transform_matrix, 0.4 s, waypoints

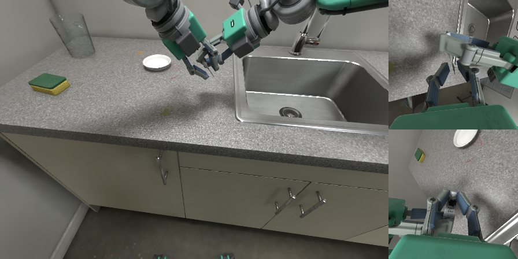R 565 -35 276, 26 72 -64, 27 -69 -67, 17. L 515 -44 275, 23 -55 -81, 21 -78 59, 19. Base. Camera 124 -3 488, 68 -1 -74, -2 -100 0
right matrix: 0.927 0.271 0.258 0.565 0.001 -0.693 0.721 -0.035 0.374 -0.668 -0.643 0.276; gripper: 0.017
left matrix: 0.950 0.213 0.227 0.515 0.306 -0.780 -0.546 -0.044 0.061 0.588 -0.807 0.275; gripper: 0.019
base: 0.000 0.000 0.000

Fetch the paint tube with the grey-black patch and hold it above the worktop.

right matrix: 0.927 0.270 0.258 0.566 0.002 -0.694 0.720 -0.035 0.374 -0.668 -0.644 0.275; gripper: 0.012
left matrix: 0.950 0.210 0.231 0.516 0.305 -0.780 -0.546 -0.043 0.065 0.589 -0.806 0.274; gripper: 0.000
base: 0.000 0.000 0.001
